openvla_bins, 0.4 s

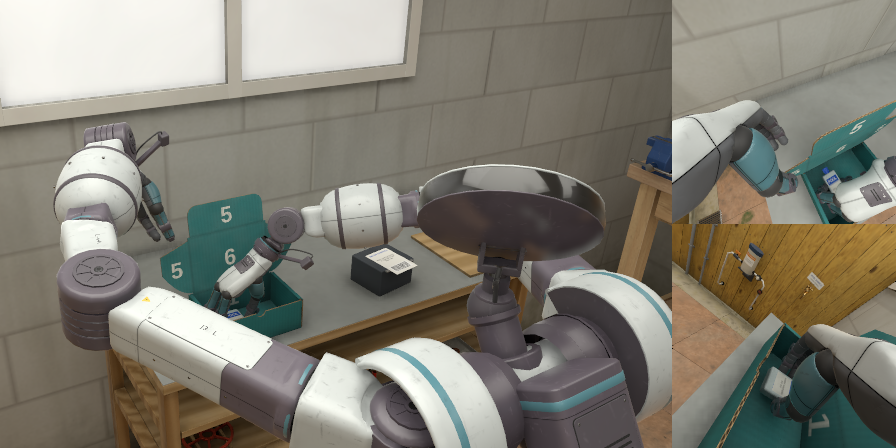R -233 218 1622, -19 84 50, -81 15 -57, 41, tips 20 20 153, 30 80 155, 6 81 155. L -378 15 1562, 43 85 29, 44 8 -89, 55, tips 21 -21 153, 30 -95 155, 6 -96 155. Base. Camera 1784, 5 -89 -45

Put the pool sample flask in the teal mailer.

128 129 129 128 130 129 55 128 128 128 128 128 128 128 128 128 128 128 128 128 128 128 118 128 128 128 128 128 128 128 128 128 128 128 128
